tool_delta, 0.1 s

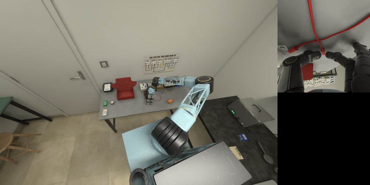R 92 1009 663, -43 86 -28, 34 -13 -93, 12, tips 0 -20 158, 30 99 174, 0 15 161, -30 96 176. Camera 1025, 0 80 60, 100 0 0

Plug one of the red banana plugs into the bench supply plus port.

R501501504503499499513t500495500i500524485m500508499r500523486
